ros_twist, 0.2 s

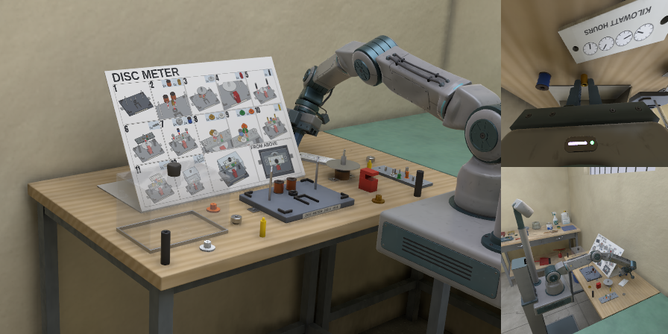R 727 -37 26, -7 52 -85, -99 -13 0, 13. Base. Camera -737 1322 631, 73 -61 -31, -63 -78 5

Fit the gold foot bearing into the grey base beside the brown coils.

twist: {linear: {x: -0.002, y: 0.000, z: 0.059}, angular: {x: 0.00, y: 0.00, z: 0.00}}
gripper: {position: 0.009}
cmd_vel: {linear: {x: 0.000, y: 0.000}, angular: {z: 0.00}}
